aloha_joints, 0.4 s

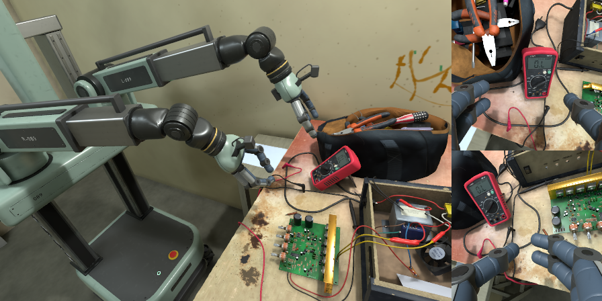R joints -18 91 134 16 -51 96, 710 102 879, 55 40 -73, 23 -92 -33, 13, tips 0 -17 144, 12 13 145, -12 13 145. L joints 9 99 187 -1 -70 102, 760 280 930, 48 8 -87, 33 -94 9, 88, tips 0 53 145, 12 -52 147, -12 -52 147. Torso joints 537. Camera 933 -313 1288, -52 64 -56, 83 53 -17
[0.150, 1.731, 0.187, -0.012, -1.219, 1.778, 0.70, 0.000, 0.053, 0.145, 0.012, -0.052, 0.147, -0.012, -0.052, 0.147, -0.319, 1.592, 0.134, 0.272, -0.889, 1.667, 0.10, 0.000, -0.017, 0.144, 0.012, 0.013, 0.145, -0.012, 0.013, 0.145, 0.537]

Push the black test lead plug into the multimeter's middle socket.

[0.114, 1.649, 0.193, -0.048, -1.042, 1.889, 0.70, 0.000, 0.053, 0.145, 0.012, -0.052, 0.147, -0.012, -0.052, 0.147, -0.418, 1.581, 0.198, 0.105, -1.031, 1.985, 0.14, 0.000, -0.018, 0.145, 0.012, 0.017, 0.146, -0.012, 0.017, 0.146, 0.537]
